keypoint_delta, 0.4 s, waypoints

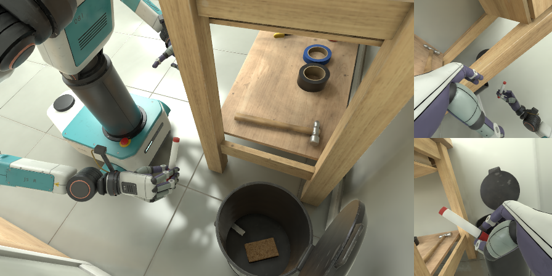R -172 586 277, 69 48 54, 71 -32 -63, 8, tips 15 35 122, 21 59 122, 4 58 122, -12 59 119, -27 61 107. L -196 543 634, -40 0 -92, -92 0 40, 93, tips 15 10 122, 24 -103 119, 6 -105 123, -8 -31 78, -19 -32 70. Camera 1018, -11 84 53, 99 13 0

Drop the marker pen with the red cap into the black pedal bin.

R583483479509541433495542442t502515494i500493498m500497499r500500500l500502500 L501499500498503501498501499t500499500i500500500m500500500r500500499l500500500
